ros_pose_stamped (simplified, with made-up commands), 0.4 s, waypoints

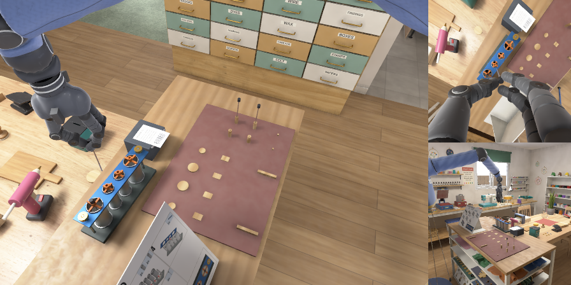R 893 68 351, -1 -8 -100, -64 -76 7, 0, tips 0 -13 176, 15 13 179, -15 7 176. Base. Camera 366 212 909, 41 -49 -77, -75 -66 2
pose: {position: {x: 0.8926, y: 0.0676, z: 0.3515}, orientation: {x: 0.939, y: -0.341, z: 0.010, w: 0.039}}
gripper: {position: 0.0000}
thumb: {thumb_x: 0.0000, thumb_y: -0.0126, thumb_z: 0.1761}
index: {index_x: 0.0152, index_y: 0.0125, index_z: 0.1786}
middle: {middle_x: -0.0152, middle_y: 0.0068, middle_z: 0.1763}
base: {forward: 0.0000, left: 0.0000, turn_left: 0.000}

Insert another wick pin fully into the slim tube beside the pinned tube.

pose: {position: {x: 0.8996, y: 0.0753, z: 0.2037}, orientation: {x: 0.940, y: -0.337, z: 0.014, w: 0.053}}
thumb: {thumb_x: 0.0000, thumb_y: -0.0073, thumb_z: 0.1739}
index: {index_x: 0.0152, index_y: 0.0047, index_z: 0.1757}
middle: {middle_x: -0.0152, middle_y: 0.0076, middle_z: 0.1760}
base: {forward: 0.0000, left: 0.0001, turn_left: 0.001}
